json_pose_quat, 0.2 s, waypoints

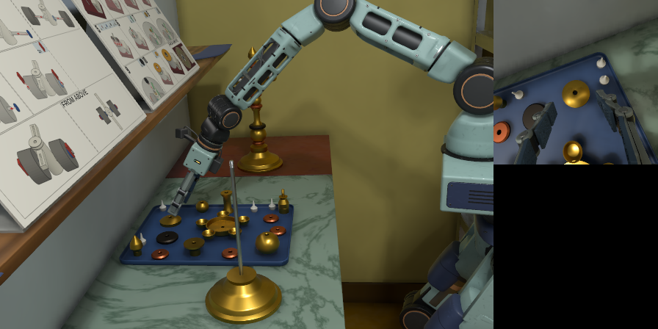R 738 96 67, 50 7 -86, 12 -99 -1, 69. Base. Camera 111 1185 630, 34 -87 -36, -94 -34 -7
{"arm": {"position": [0.738, 0.096, 0.067], "rotation": [0.021, -0.963, -0.059, -0.264], "gripper": 0.069}, "base": [0.000, 0.000, 0.000]}

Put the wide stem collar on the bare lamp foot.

{"arm": {"position": [0.763, 0.098, 0.040], "rotation": [0.019, -0.963, -0.059, -0.263]}}
